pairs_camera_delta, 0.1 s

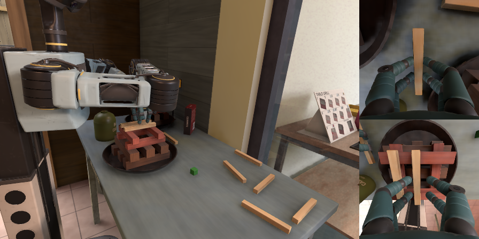R -169 -3 872, -5 95 32, 56 29 -78, 28, tips 19 -22 131, 19 22 131, -19 22 131, -19 -22 131. L -209 72 1135, -5 95 32, 61 28 -74, 11, tips 19 12 130, 19 -15 131, -19 -15 131, -19 13 130. Base. Camera 1321, 5 -95 -32

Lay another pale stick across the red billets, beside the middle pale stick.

R: position x=+36 y=-9 z=-25 rotation rx=+0.0 ry=-1.2 rz=-0.4 grip=+1 thumb thumb_x=+0 thumb_y=+0 thumb_z=+0 index index_x=+0 index_y=+0 index_z=+0 middle middle_x=+0 middle_y=+0 middle_z=+0 ring ring_x=+0 ring_y=-1 ring_z=+0 | L: position x=+6 y=-50 z=-30 grip=-11 thumb thumb_x=+0 thumb_y=-21 thumb_z=-11 index index_x=+0 index_y=+35 index_z=-22 middle middle_x=+0 middle_y=+33 middle_z=-21 ring ring_x=+0 ring_y=-32 ring_z=-20 | base forward=+0 left=+0 turn_left=+0.0
